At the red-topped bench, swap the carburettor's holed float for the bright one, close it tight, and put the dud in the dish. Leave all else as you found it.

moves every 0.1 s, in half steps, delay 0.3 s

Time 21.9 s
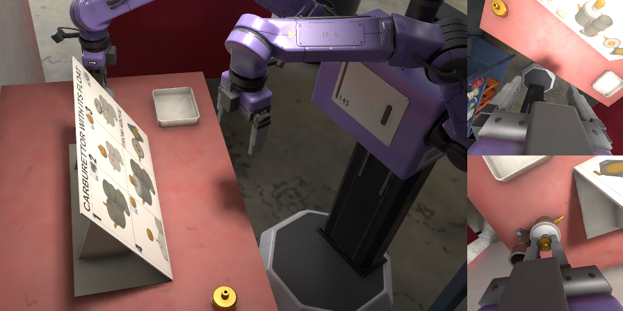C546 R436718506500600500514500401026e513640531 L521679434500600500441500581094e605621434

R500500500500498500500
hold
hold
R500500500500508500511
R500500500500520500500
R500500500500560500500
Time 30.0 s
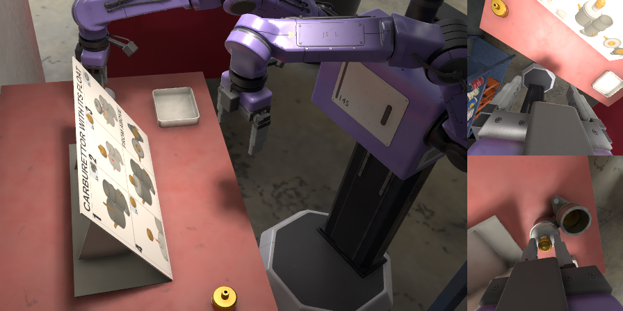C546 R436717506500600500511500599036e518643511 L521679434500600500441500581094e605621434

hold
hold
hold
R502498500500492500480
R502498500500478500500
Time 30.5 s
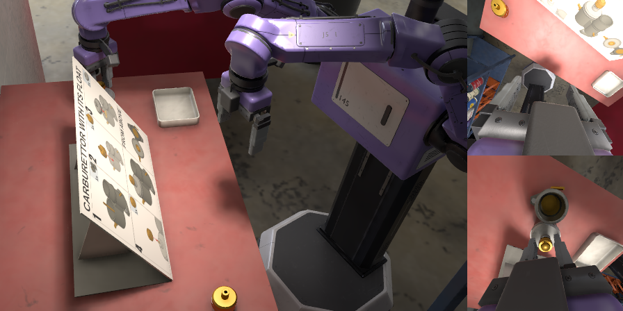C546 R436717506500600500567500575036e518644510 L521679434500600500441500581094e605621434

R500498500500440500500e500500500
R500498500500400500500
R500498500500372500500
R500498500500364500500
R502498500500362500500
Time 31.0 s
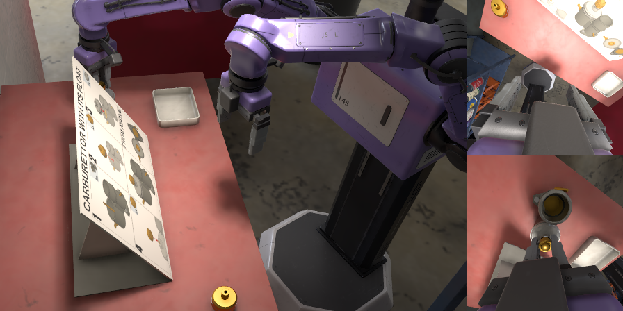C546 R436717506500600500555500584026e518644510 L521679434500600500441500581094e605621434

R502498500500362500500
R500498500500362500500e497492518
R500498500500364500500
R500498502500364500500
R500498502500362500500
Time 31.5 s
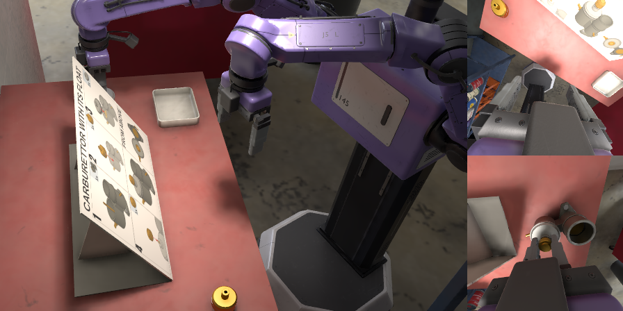C546 R436717506500600500445500584026e517642515 L521679434500600500441500581094e605621434

R500498502500362500500
R500498502500362500500e496494524
R500498502500364500500
R500498502500364500500
R500496500500364500500
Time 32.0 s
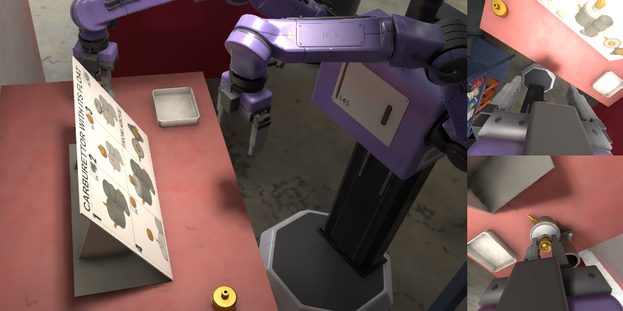C546 R436717506500600500400500501026e516641520 L521679433500600500441500581094e605621434

R500496500500362500500
R500496500500362500500e492500531
R500494500500370500500
R500494500500412500500
R500498500498458500500
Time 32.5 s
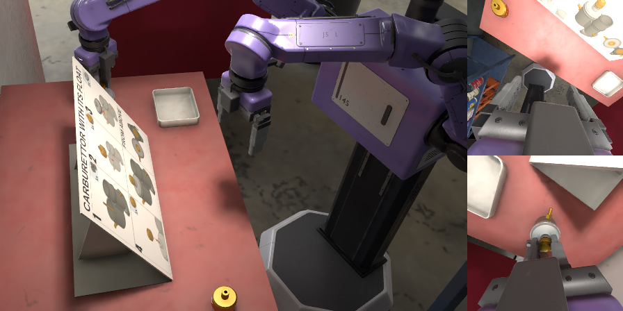C546 R436717506500600500462500407026e514640528 L521679434500600500441500581094e605621434

hold
R500500500500498500500
hold
R500498500
R500490500
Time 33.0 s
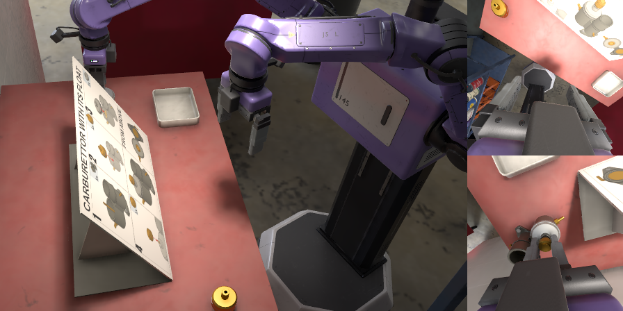C546 R436717506500600500512500401026e514640531 L521679434500600500441500581094e605621434

R500480500
R500466500
R504460500500506500500
R512470501500530500500
R524486504500560500500
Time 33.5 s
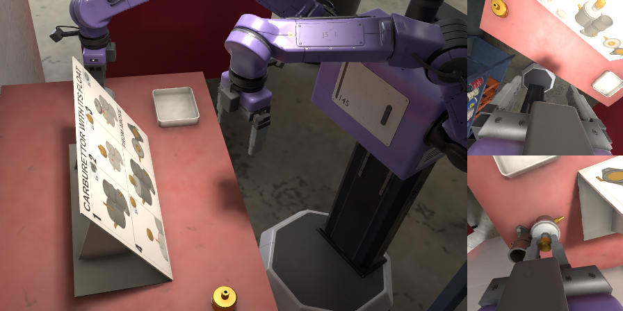C546 R436715506500600500512500401026e514639531 L521679434500600500441500581094e605621434

R535500508500590498500e531468482
R541504509500610498500e538464473
R545506509500620500500e540464467
R545508509500622500500e542468467
R543512509500622500500e537476463
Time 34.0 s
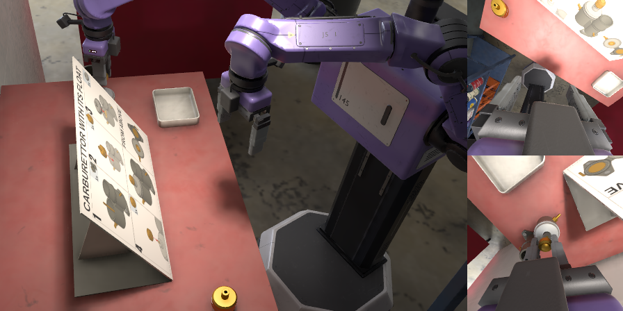C546 R440710507500600500480500402026e518635530 L521679434500600500441500581094e605621434

R539520509500622498500e533484459
R535528508500622498500e527492456
R529534506500622498500e521500454
R524538504500622500500e515510453
R520540505502622500500e509516455
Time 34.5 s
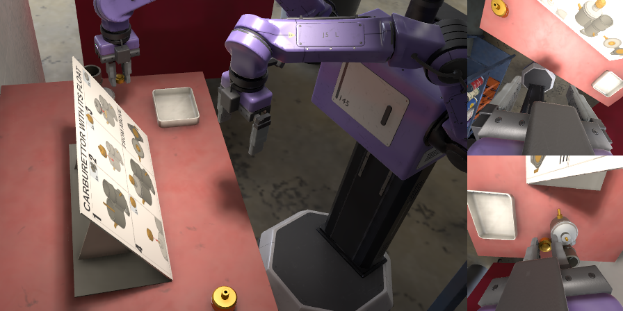C546 R449713509499600500408499460026e527628522 L521679434500600500441500581094e605621434

R516542503500622500500e505520456
R512542503500622500500e501522458
R512544503500622500500e499526458
R510546503500616500500e497528462
R508552501500588500500
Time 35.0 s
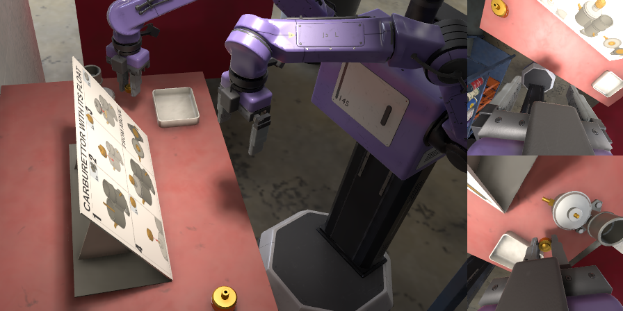C546 R455722510500600500416500554026e530630511 L521679434500600500441500581094e605621434

R506556502500554500500
R504550502500524500500
R502536500
R502518500
hold
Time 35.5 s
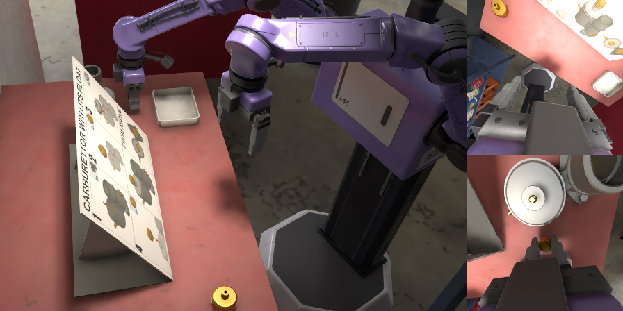C546 R457733510500600500478500598026e529636504 L521679434500600500441500581094e605621434

hold
hold
hold
R500500500500500500510
hold
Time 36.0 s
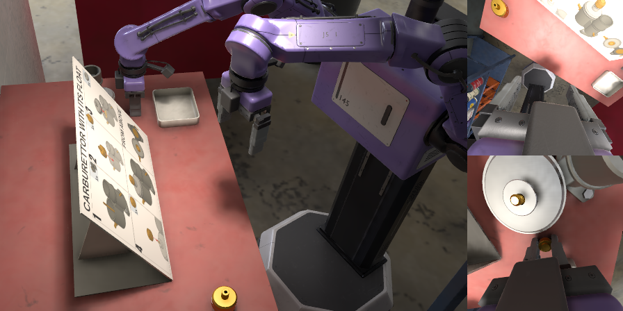C546 R457738510500600500482500598026e528638503 L521679434500600500441500581094e605621434

hold
R500500500
R500492500
R500476500
R500458500
R500444500
R498430500e522476504
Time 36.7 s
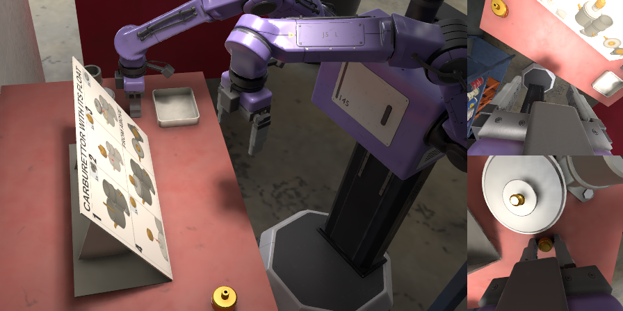C546 R457738510500600500482500598036e528638503 L521679434500600500441500581094e605621434

R494416498e523474506
R480412495e511482511
R457416491e489494521
R435438487e462518523
R414464482e440540526
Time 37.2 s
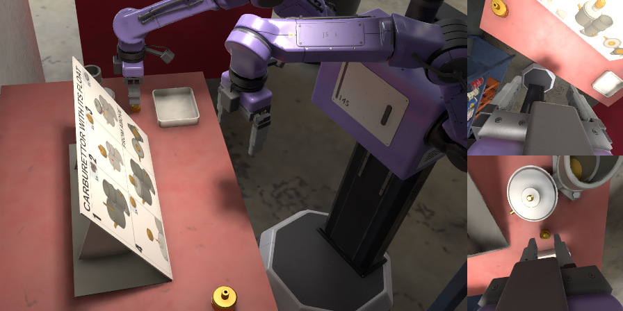C546 R456722510500600500482500598036e533631505 L521679434500600500441500581094e605621434

R416490482e433554523
R429508485
R453512491
hold
hold
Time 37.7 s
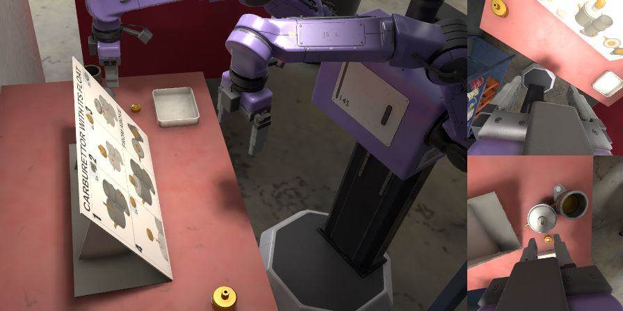C546 R442711507500600501482500598036e524637510 L521679434500600500441500581094e605621434

hold
hold
hold
R498516498
R496532498
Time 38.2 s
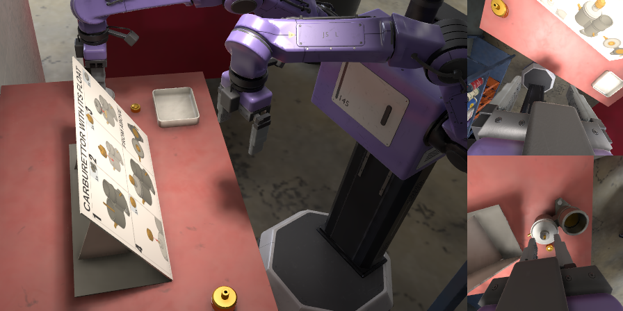C546 R436713506500600500482500598036e519642511 L521679434500600500441500581094e605621434

R498542498
R498538498
R500524500
R500510500
hold
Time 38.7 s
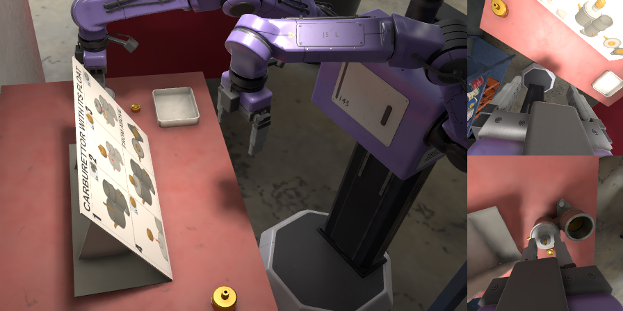C546 R436718506500600500482500598036e518644511 L521679434500600500441500581094e605621434

R500500500500500500478
hold
hold
hold
R500496500
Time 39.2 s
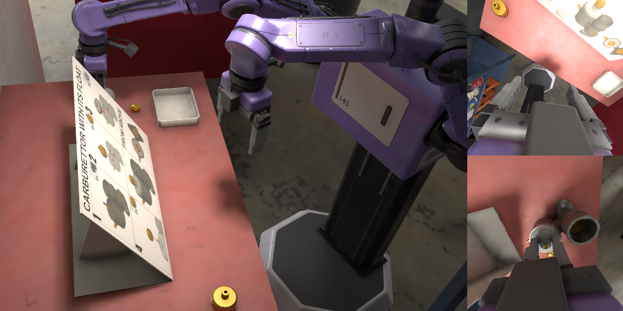C546 R436721506500600500482500598021e517645511 L521679434500600500441500581094e605621434

R500478500
R500454500500500500490
R502434500
R504426504
R516436523
R527450546e531456508
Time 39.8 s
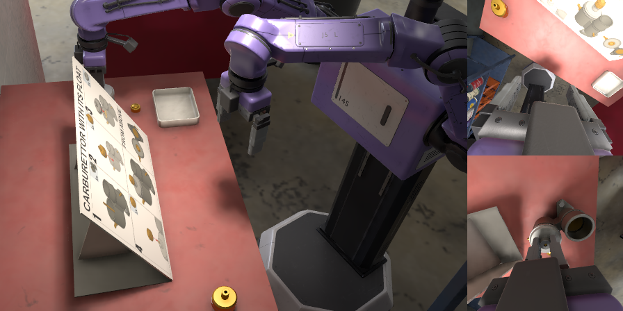C546 R436716506500600500482500598021e518644511 L521679434500600500441500581094e605621434

R543484569e538452505
R552516580e536458503
R554550582e526470504
R548568575e516482503
R543582567e504494504
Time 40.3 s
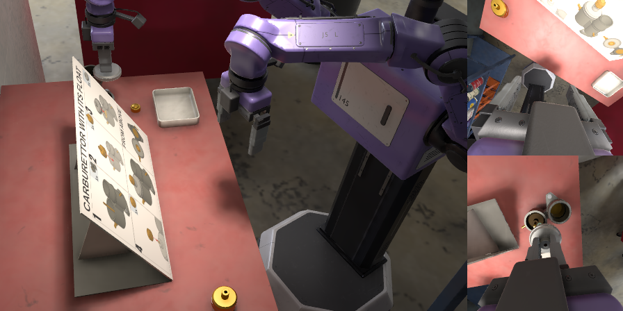C546 R441705515500600500482500598021e523635513 L521679434500600500441500581094e605621434

R536586560e494504504
R527582542e486512503
R516570525e482516501
R509552509e484516499
R502534502e490512499
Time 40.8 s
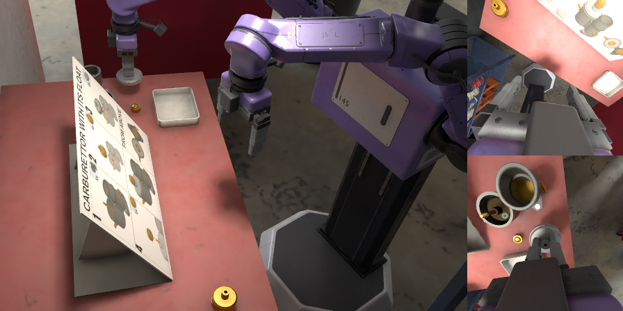C546 R452724531500600500482500598021e525632515 L521679434500600500441500581094e605621434

R502518500e494508498
hold
hold
hold
hold
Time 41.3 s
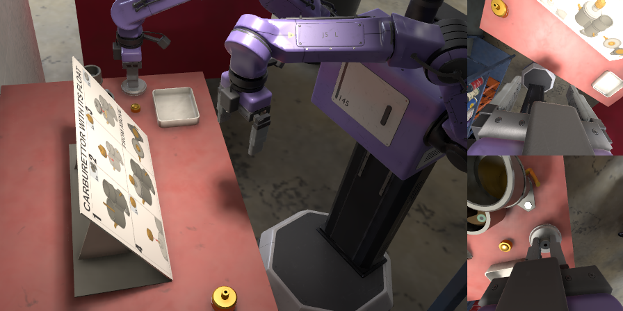C546 R453732533500600500482500598021e523635515 L521679434500600500441500581094e605621434

R500500500500500500513
hold
hold
R500500500
R500486498
R498460496
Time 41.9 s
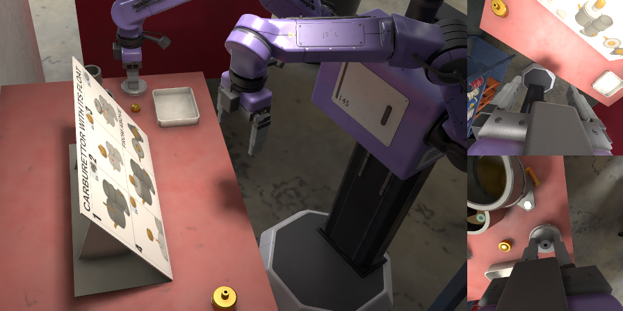C546 R453732533500600500482500598034e523635515 L521679434500600500441500581094e605621434

R491434485500500500497
R479420463
R466420442500500500496
R455428427
R448446420500500500496e483524487
R443472412e469542484
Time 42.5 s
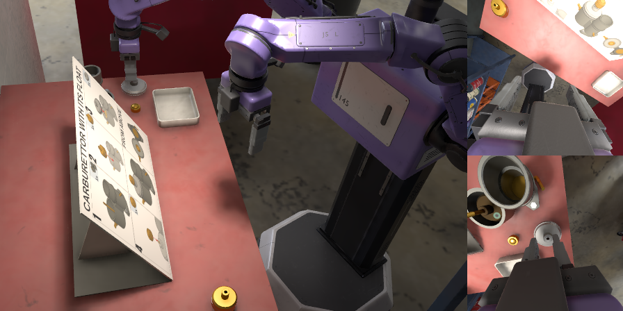C546 R450720529500600500482500598027e526632515 L521679434500600500441500581094e605621434

R448496416e463550485
R457514429e465550490
R471518454e475538494
R486512477
hold
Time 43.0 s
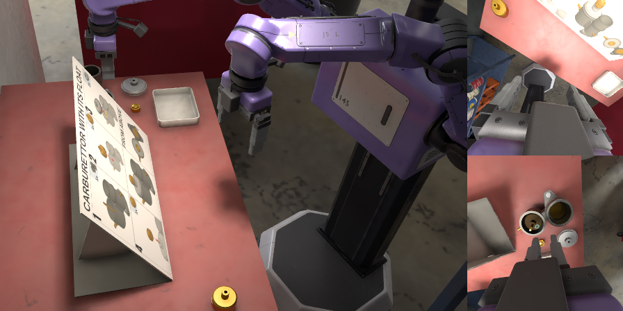C546 R440712512500600501482499598023e521638512 L521679434500600500441500581094e605621434

hold
hold
hold
R498518502
R500534502
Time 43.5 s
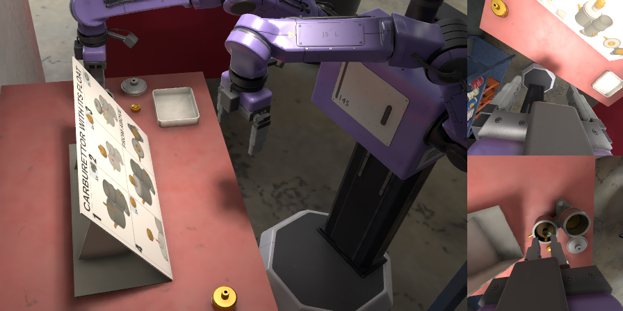C546 R436714506500600500482500598023e518643511 L521679434500600500441500581094e605621434

R500548502
R500548500
R500546500
R500542500
R500526500
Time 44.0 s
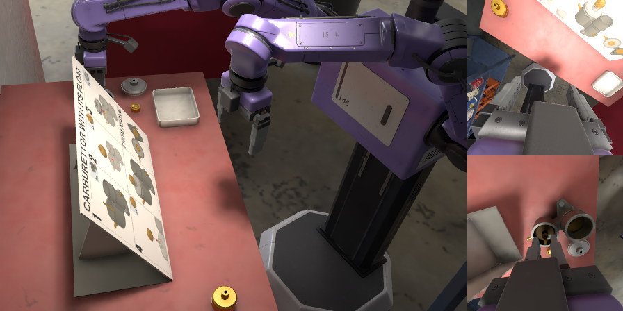C546 R436719506500600500482500598023e517645511 L521679434500600500441500581094e605621434

hold
hold
R502500500500500500486
hold
hold
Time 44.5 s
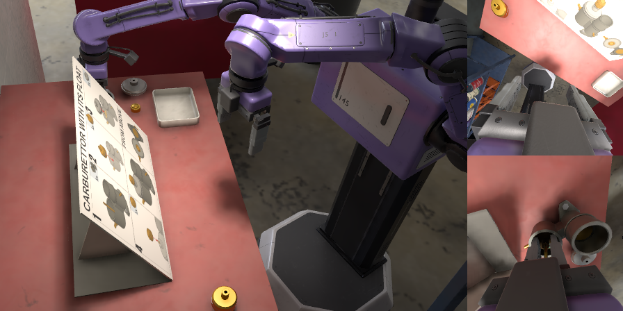C546 R436727506500600500482500598023e516647510 L521679434500600500441500581094e605621434

R500500500
R500496500
R500474500500500500494
R500446500
R500424500
R502414500
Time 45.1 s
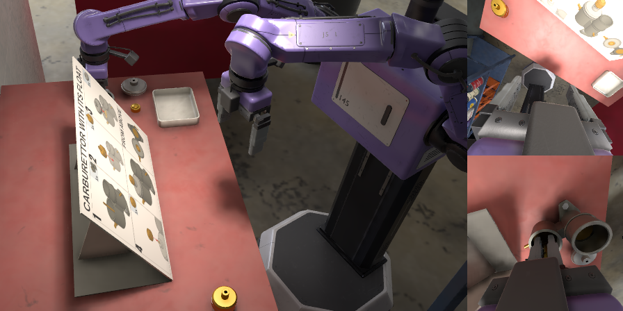C546 R436727506500600500482500598014e516647510 L521679434500600500441500581094e605621434

R502412500
R506418502e513476509
R528438504e532464496
R559466510e555448482
R587500514
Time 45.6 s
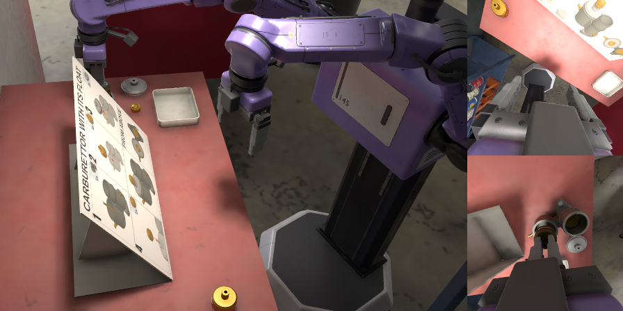C546 R436711506500600500482500598014e519642513 L521679434500600500441500581094e605621434

R603526517
R612544518
R612548518
R612550518
R610548518e570466495
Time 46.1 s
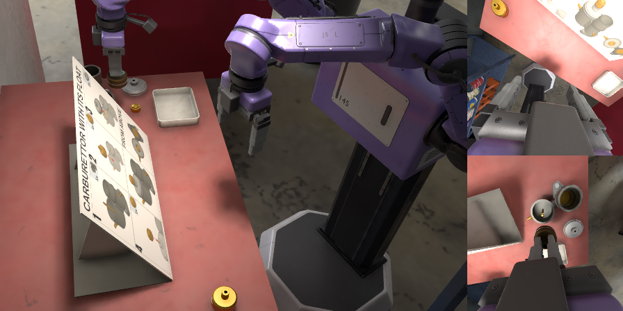C546 R449705508499600500482500598014e531630509 L521679434500600500441500581094e605621434

R595540517e556472504
R575530513e541476513
R545518507e523486510
R518510503
hold
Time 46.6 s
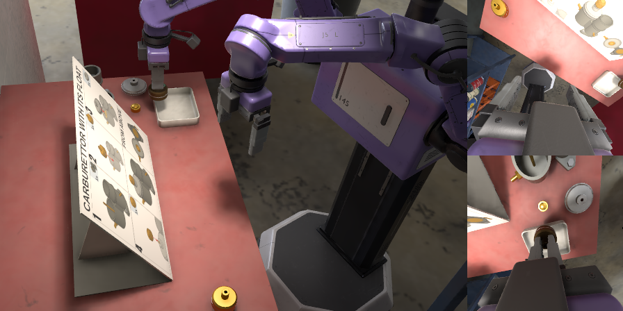C546 R474716512499600500482500598014e548622506 L521679434500600500441500581094e605621434

hold
hold
R500516500
R500532500
R500544500
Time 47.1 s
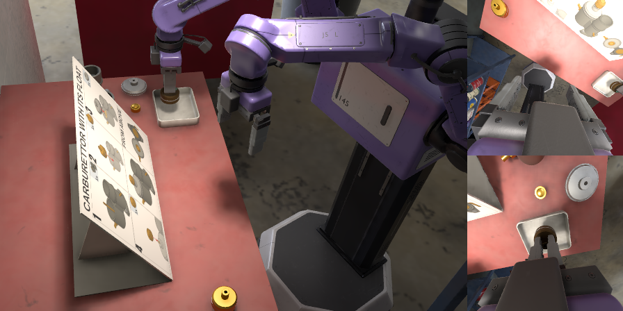C546 R479719513500600500482500598014e551620507 L521679434500600500441500581094e605621434

R500540500
R502532500
R502522500
R502512500
hold
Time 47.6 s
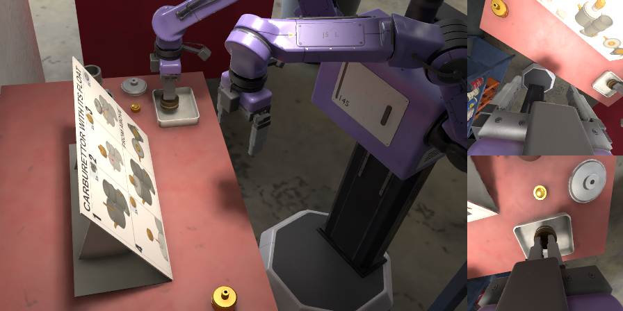C546 R479725513500600500482500598014e548622507 L521679434500600500441500581094e605621434

hold
R500500500
hold
R500500500500500500514 L504500498
L519500481e518490475
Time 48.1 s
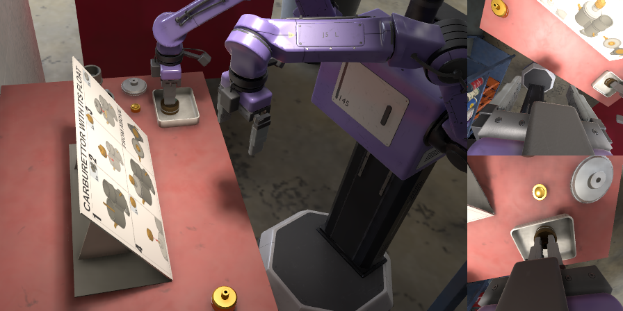C546 R479728513500600500482500598014e546623506 L521679434500600500441500581094e605621434

R500494500 L537500459e537482459
R502470494 L556498440e553476452
R505444484500498500500 L565498431
R510444451500494500500e536482505 L569498429
R518464414500492500500e530486506 L571500429
R522488386500490500500e515492509 L569500429
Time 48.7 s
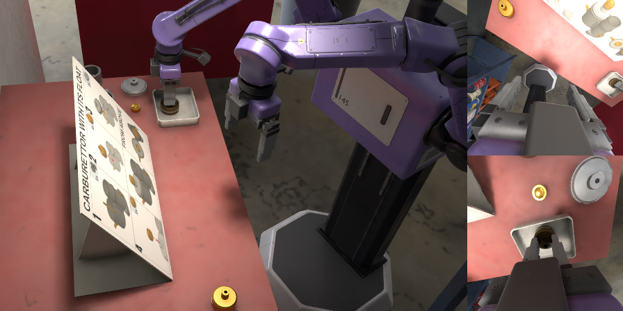C546 R479727513500600500482500598028e547622506 L526680428500600500441500581094e610618428

R523498378500490500500e506496504 L565500427
R523500376500488500500e494500502 L557500436
R523500376498488500500e486504499 L548500448
R523502378498490500500e480510495 L532500470
R523502378498490500500e479516487
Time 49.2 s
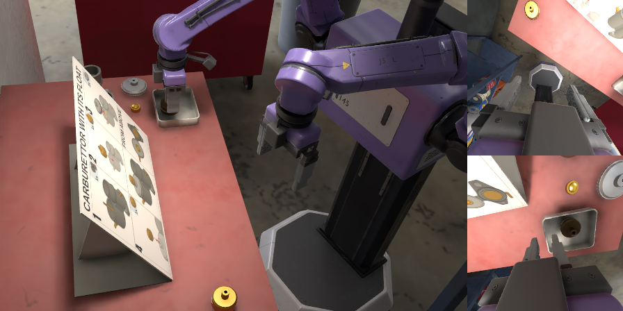C546 R483719494500600501476499597028e553619508 L542679411500600500441500581094e625614420

R523502378498490500500e475522482
R523502376498490500500e470526478
R523500376498490500500e470532470 L500500498
R523500376498488500500e469538464
R523502378500488500500e469546460
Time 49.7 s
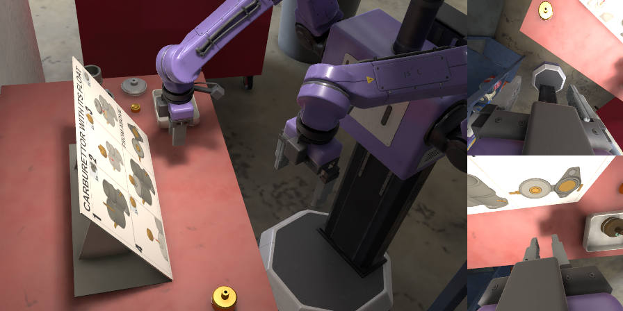C546 R488720466500600501468499595028e549622505 L548679404500600500441500581094e631614417

R523502378500490500500e465554458
R523502378498490500500e465564456
R521502380498490500500e468572452
R521502396498490500500e473574456
R516502419498492500500e481564461
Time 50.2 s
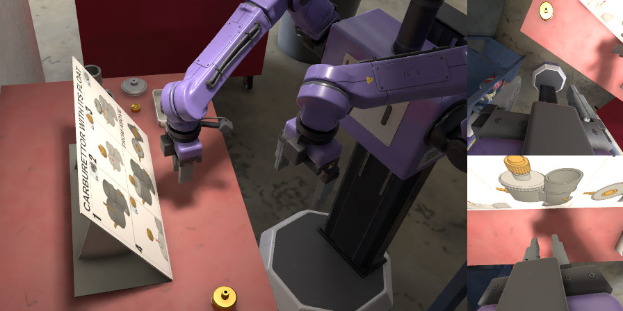C546 R494720437500600501460499592028e542631497 L549679404500600500441500581094e631614416

R508502451
L500498502
hold
hold
hold
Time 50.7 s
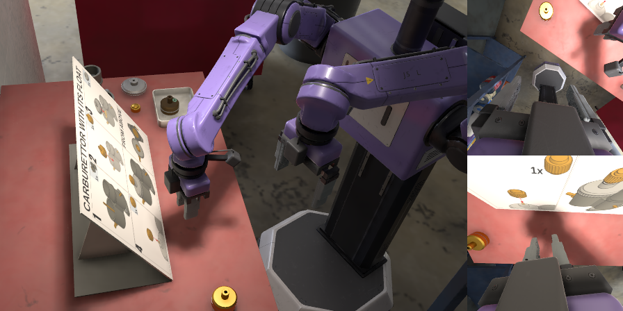C546 R497720415500600500454500589028e536647488 L548679404500600500441500581094e631614416

B500500501
B503500510
B508500526
R502500498 B513501545
R502502494 L502502494 B517501558
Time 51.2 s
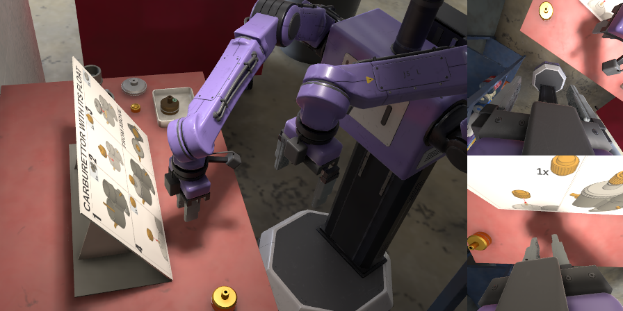C546 R498720414500600500453500588028e536647487 L549679404500600500440500580094e631614416

R504502492 B519501565
L502500496 B519501565
B517501560
B514501547
B509500530
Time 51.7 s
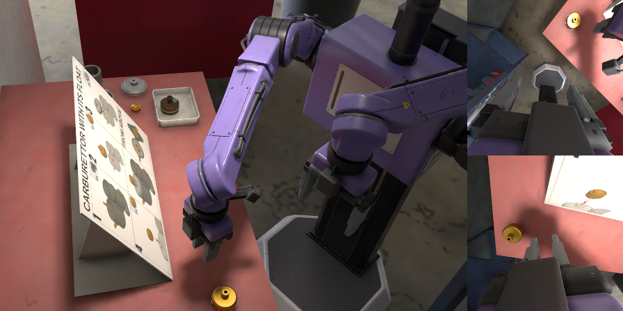C546 R510720388500600500439500579028e535647470 L562679387500600500427500569094e639614414

R497500503
R496498507 L497498505
hold
hold
hold
